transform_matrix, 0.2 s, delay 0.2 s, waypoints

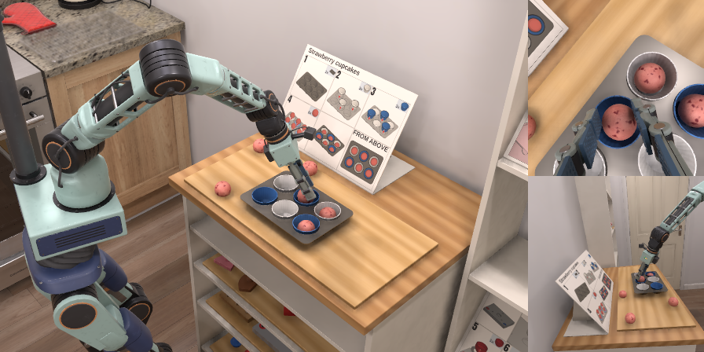R 582 -131 86, 40 -16 -90, -37 -93 0, 41. Camera -115 -1353 1180, 34 72 -60, 90 -43 -1
matrix: 0.837 -0.375 0.400 0.582 -0.337 -0.927 -0.164 -0.131 0.432 0.003 -0.902 0.086; gripper: 0.041

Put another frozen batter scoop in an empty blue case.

matrix: 0.834 -0.382 0.398 0.582 -0.344 -0.924 -0.165 -0.131 0.431 0.001 -0.903 0.078; gripper: 0.059
